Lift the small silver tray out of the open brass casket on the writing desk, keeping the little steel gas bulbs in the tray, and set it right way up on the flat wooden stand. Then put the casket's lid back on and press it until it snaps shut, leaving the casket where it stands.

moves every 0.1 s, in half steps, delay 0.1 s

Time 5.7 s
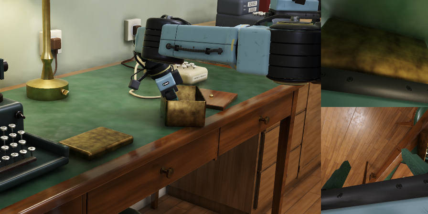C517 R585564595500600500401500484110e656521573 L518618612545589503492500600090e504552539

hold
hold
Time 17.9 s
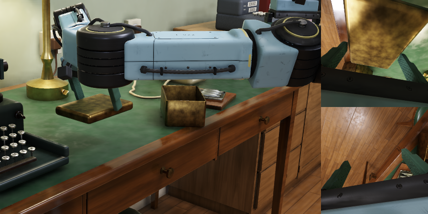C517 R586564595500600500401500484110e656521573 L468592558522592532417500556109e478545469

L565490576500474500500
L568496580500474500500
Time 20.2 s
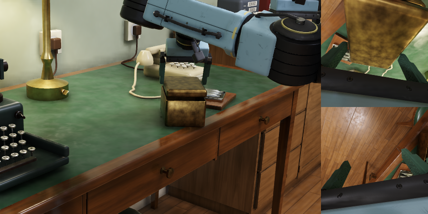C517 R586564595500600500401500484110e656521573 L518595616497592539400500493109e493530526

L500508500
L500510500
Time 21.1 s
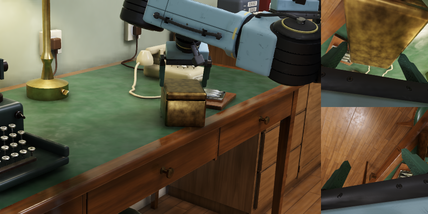C517 R586564594500600500401500484110e656521573 L518597616497592540400500493109e493531526

L498502500498500500500
hold
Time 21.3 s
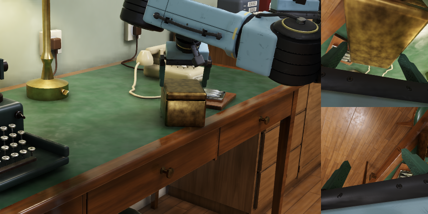C517 R586564594500600500401500484110e656521573 L518597616497591540400500493110e493531526

hold
hold
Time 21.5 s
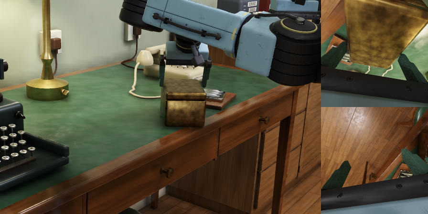C517 R586564595500600500401500484110e656521573 L518597616497592540400500493109e493531526

hold
hold
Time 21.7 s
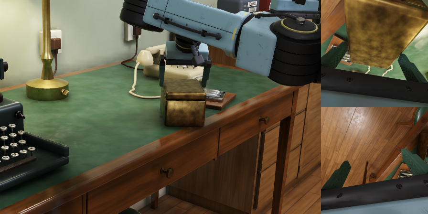C517 R586564595500600500401500484110e656521573 L518597616497592540400500493109e493531526

L501496498
L501492498
hold
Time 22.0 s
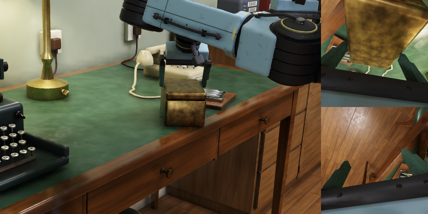C517 R585564595500600500401500484110e656521573 L518597616497592539400499493109e493531526

L500490500
hold
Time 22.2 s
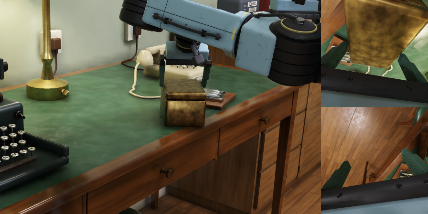C517 R585564595500600500401500484110e656521573 L518596616497592539400499493109e493531526

L500492500500500500500
hold
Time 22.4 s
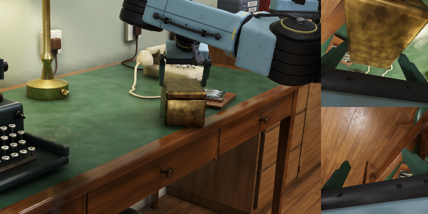C517 R585564595500600500401500484110e656521573 L518596616497592539400499493109e493531526

L502494500
L502496500
L502500500
L500504500500500500510
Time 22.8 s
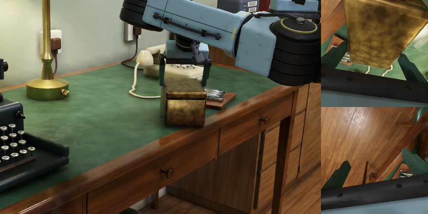C517 R585564595500600500401500484110e656521573 L518596616497592539400499493109e493531526

hold
hold
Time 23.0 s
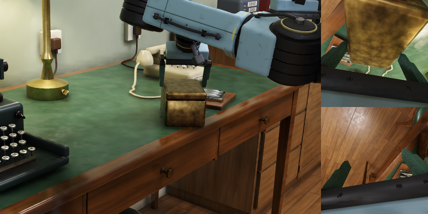C517 R586564595500600500401500484110e656521573 L518597616497592539400500493110e493531526

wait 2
L500500498
L500498498
L500496498
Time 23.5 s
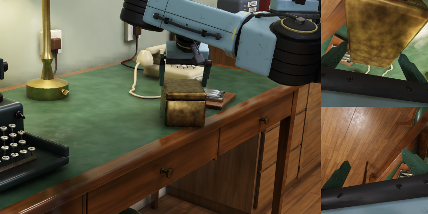C517 R586564595500600500401500484110e656521573 L518596616497592539400499493110e493531526

hold
L500494500
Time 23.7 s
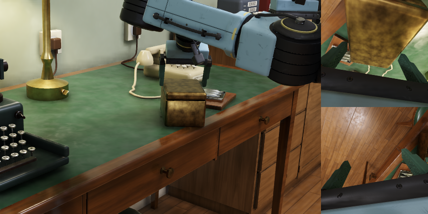C517 R586564595500600500401500484110e656521573 L518596616497592539400499493110e493531526

L500494500
L500494500
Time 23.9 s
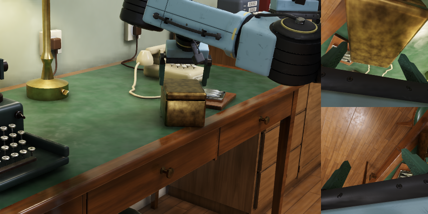C517 R586564595500600500401500484110e656521573 L518595616497592539400499493110e493531526

L500494500
L500494500
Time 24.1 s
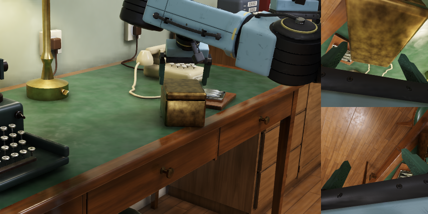C517 R586564595500600500401500484110e656521573 L518595616497592539400500493110e493531526

L500494500
L500496500
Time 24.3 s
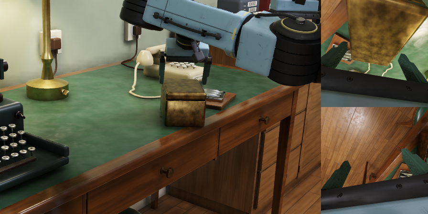C517 R586564595500600500401500484110e656521573 L518594616497592539400499493110e493530526

L500496500
hold
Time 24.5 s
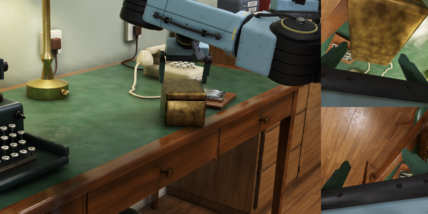C517 R586564595500600500401500484110e656521573 L518594616497592539400499493110e493530526

hold
hold
L500486500
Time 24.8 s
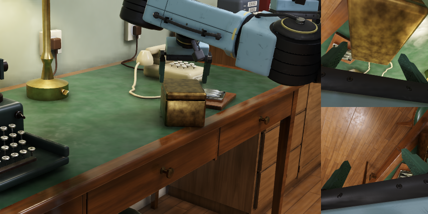C517 R586564595500600500401500484110e656521573 L518594616497592539400499493110e493530526

L501468498
L502444493
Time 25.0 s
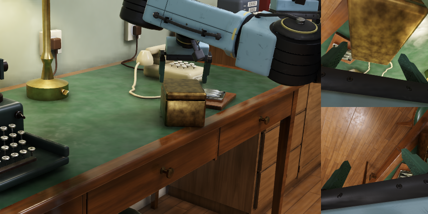C517 R586564595500600500401500484110e656521573 L518591616497592539400500493110e493529525

L505428486e498466486
L509424471
